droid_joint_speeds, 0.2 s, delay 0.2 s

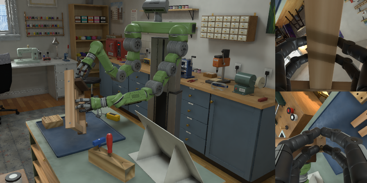R joints 9 -3 60 90 134 135 -80, 593 -256 368, 64 -2 -77, -70 -41 -58, 0, tips 19 -7 146, 18 6 146, -18 10 146, -18 -10 146. L joints -11 35 3 55 -120 50 -34, 756 -105 243, 59 -79 -16, 71 42 56, 42, tips 18 31 143, 18 -28 144, -18 -28 144, -18 31 145. Torso joints 792. Base. Camera 1688 1002 747, -78 -56 -28, -58 81 2

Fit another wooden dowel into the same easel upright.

[-0.02, 0.01, -0.06, 0.01, 0.02, -0.06, 0.05, 1.00, 0.000, 0.000, 0.000, 0.000, 0.000, 0.000, 0.000, 0.000, 0.000, 0.000, 0.000, 0.000, 0.00, 0.00, 0.00, 0.00, 0.00, 0.00, 0.00, 0.78, 0.000, 0.000, 0.000, 0.000, 0.000, 0.000, 0.000, 0.000, 0.000, -0.005, -0.001, 0.000, 0.000, 0.000, 0.000, 0.00]
